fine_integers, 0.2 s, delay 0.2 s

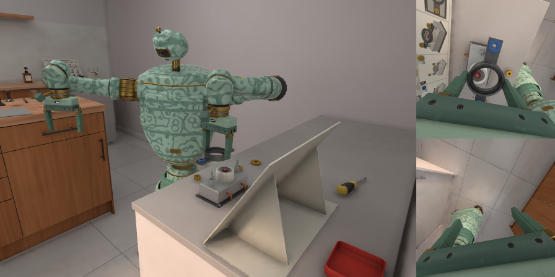R 431 -372 153, 0 0 -100, 0 -100 0, 110. L 568 229 147, 0 0 -100, -58 -81 1, 76. Base. Camera 1318 274 447, -94 -9 -32, -10 99 2
43085,-37196,15289,31398,39,-18,11000,56816,22950,14748,29875,-9540,-42,7572,0,0,0

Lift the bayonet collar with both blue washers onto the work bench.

43077,-37219,15288,31406,38,-17,11000,58734,16662,14875,29871,-9540,8,6871,-5,7,4
